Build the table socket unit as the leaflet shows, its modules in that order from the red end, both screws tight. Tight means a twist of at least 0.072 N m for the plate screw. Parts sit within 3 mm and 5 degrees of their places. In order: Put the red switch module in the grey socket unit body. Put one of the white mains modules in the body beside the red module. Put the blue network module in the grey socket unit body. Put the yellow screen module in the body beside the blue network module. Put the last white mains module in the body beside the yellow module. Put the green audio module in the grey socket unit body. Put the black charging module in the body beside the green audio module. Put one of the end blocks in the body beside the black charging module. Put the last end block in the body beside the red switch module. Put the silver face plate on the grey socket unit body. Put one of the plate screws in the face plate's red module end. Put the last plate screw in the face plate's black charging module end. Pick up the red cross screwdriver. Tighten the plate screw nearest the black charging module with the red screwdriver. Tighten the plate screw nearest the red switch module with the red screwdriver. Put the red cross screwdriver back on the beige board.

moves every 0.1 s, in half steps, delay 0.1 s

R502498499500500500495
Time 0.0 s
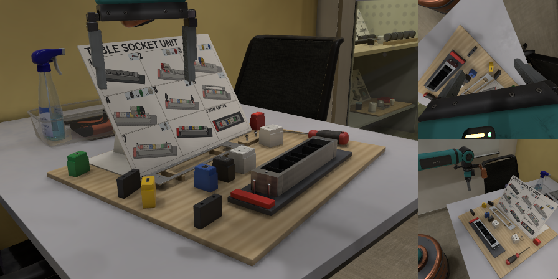C518 R479524388500600500406500465110

R509502513501498502500
R517508534503496503490
R531516565505494506500
R542522592507490506490
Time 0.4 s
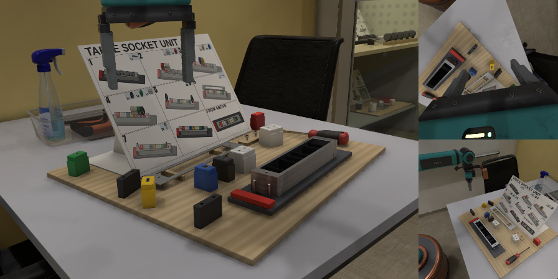C518 R480525392499600501407499463095

R551528611508488509500
R553530618510488509490
R555530618510488509500
R554530620510488509492
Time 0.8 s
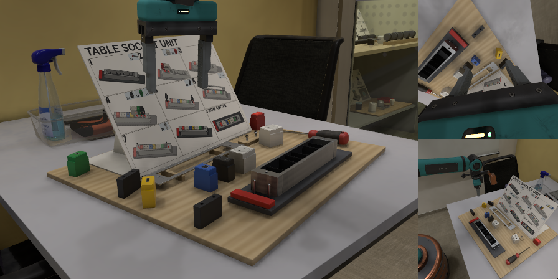C518 R487530408494600504409497458075

R554530620510488507500
R554530622512488508493
R554530620512488508500
R554532620512488508494
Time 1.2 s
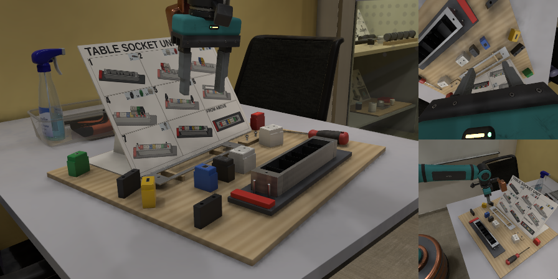C518 R497536432488599510414495450060

R554532620512488508500
R554530620512488508496
R554530620512488508500
R554530620512488508500
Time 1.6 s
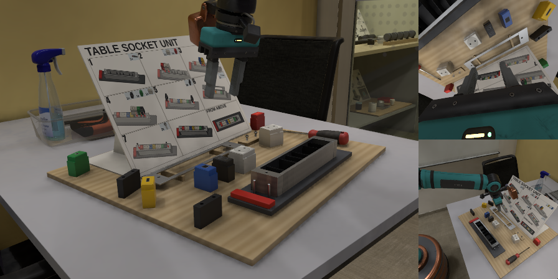C518 R506542454482597515418494443050

R554532620512488508500
R552530620512488508497
R552530620513488506500
R552528620513488506500
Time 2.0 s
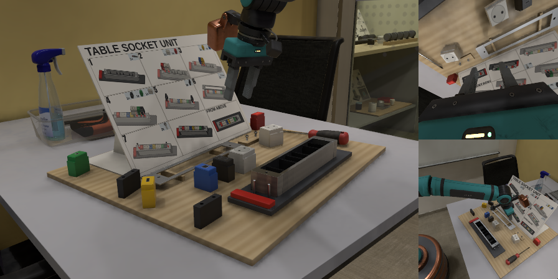C518 R515548476476595520423494437047

R553530618513488506500
R553532618513488506500
R552530620513490506500
R552530620513490506500
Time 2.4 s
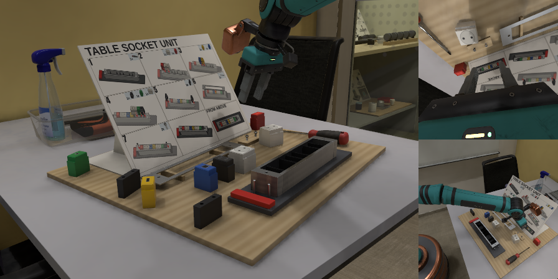C518 R525554497471593524428496431047

R551530617513490506500
R550530615513490506500
R540528597511490505500
R524528574
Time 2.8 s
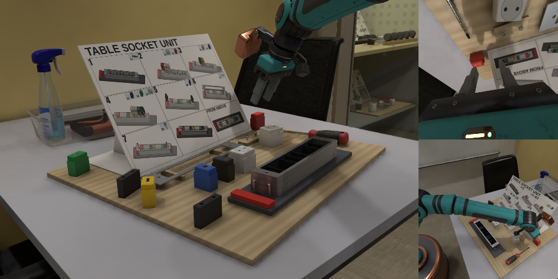C518 R533560518466590529433498426047

R508520542506496502500
hold
hold
hold
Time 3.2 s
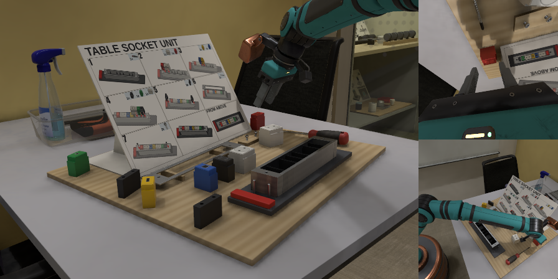C518 R535563526464588530435500424047

hold
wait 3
R499494498
hold
hold
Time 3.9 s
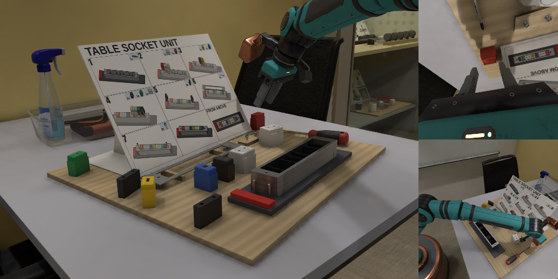C518 R536563526464588531435500424047

hold
R497500497
R489514503
R479528506
R479542508500498500500
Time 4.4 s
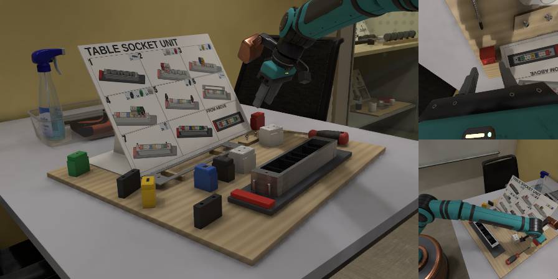C518 R534564526464588531435500424047

R484542504
R494528500
hold
R499500498
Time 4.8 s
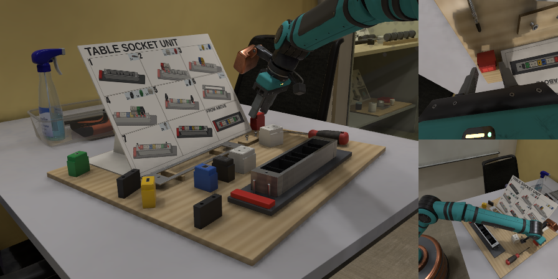C518 R532571528464588530435500424047

R499496498500500500460
R499496498500500500460
R499498498500500500460
hold
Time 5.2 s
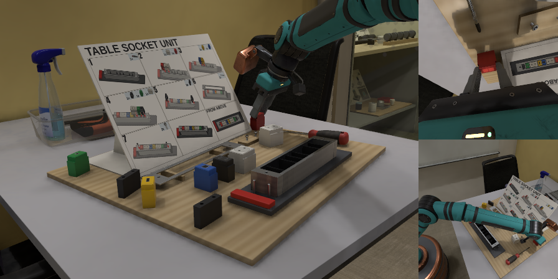C518 R532572527464588530435500424034

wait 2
R501472498
R499444498
R498410491500504500500
R498396479501508498500
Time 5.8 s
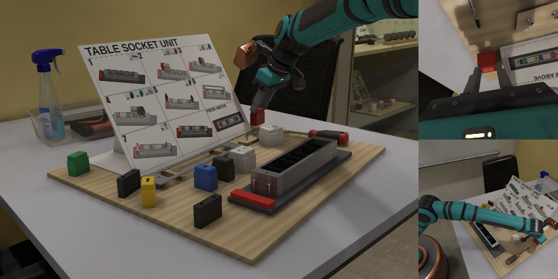C518 R532566527464588530435500424034

R497412445499522498500
R496440409497536497500
R493470381497548497500
R492486371497554497500
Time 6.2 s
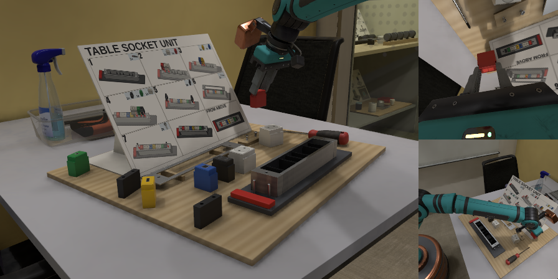C518 R531553517470589534424499435034

R491496368499556498500
R493498369499556498500
R493498367499554498500
R493498367498554499500
